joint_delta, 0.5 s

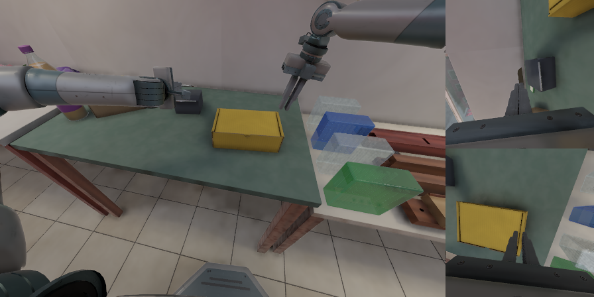R joints 117 30 -114 80 121 -79 44, 686 -173 152, 0 17 -99, -1 -99 -17, 12. L joints 105 49 -108 121 23 -70 4, 759 258 180, 94 5 -34, -34 -2 -94, 0. Torso joints 586. Base. Head 6 46. Camera 135 8 468, 69 7 -72, 10 -100 0

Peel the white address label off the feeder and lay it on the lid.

R500501500500500500500500 L502465514530512444518501 B500500500 E500500
